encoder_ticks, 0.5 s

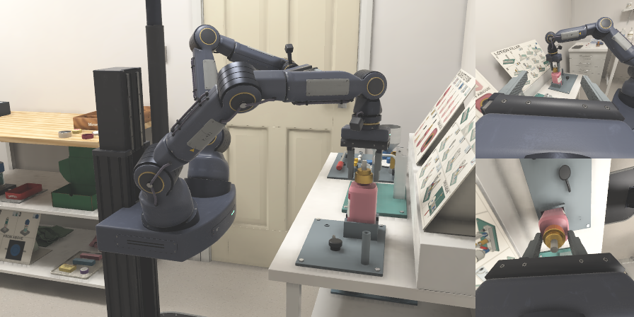R joints -5 46 26 58 143 -89 126, 580 -112 163, 0 0 -100, -99 12 0, 52. L joints 3 -10 -33 108 63 91 57, 361 263 356, 47 -88 -7, -87 -44 -22, 110. Torso joints 414. Base. Camera 637 -1323 519, -29 92 -26, 95 30 -2
1995,2576,2349,2703,3675,1034,3478,52,2080,1933,1674,3273,2760,3078,2697,110,414,0,0,2048

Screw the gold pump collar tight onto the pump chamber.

2043,2600,2464,2700,3595,1001,2825,52,2080,1933,1674,3274,2760,3078,2696,110,414,0,0,2048
